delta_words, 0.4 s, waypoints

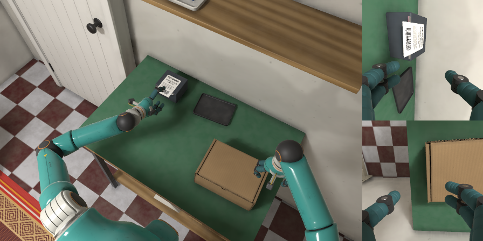R 316 970 348, 7 100 4, -87 4 49, 68, tips 0 -43 145, 12 42 147, -12 42 147. L -84 1043 743, 52 38 77, 20 -92 32, 68, tips 0 43 145, 12 -42 147, -12 -42 146. Base. Camera 2007, 0 86 51, 100 0 0

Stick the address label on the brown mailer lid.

R left 1 down 1 near 1 open 1t500499500i500501500m500500500 L left 1 down 6 away 4 close 2t500498500i500502500m500502500 B500500500
